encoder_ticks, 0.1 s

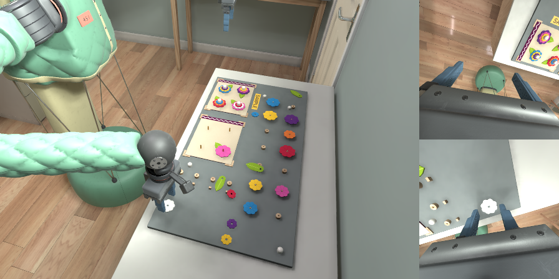R joints 110 84 -120 109 -92 80 36, 634 -607 45, 0 0 -100, -20 -98 0, 45. L joints 94 49 -84 118 -84 96 -111, 668 176 208, 0 0 -100, 0 -100 0, 110. Torso joints 581. Camera 839 -1006 739, -14 68 -72, 98 21 0
3301,2999,688,3287,1007,2956,2462,45,3116,2610,1092,3392,1093,3145,788,110,581

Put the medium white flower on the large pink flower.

3289,2996,685,3284,1002,2942,2464,45,3116,2610,1092,3392,1093,3145,788,110,581
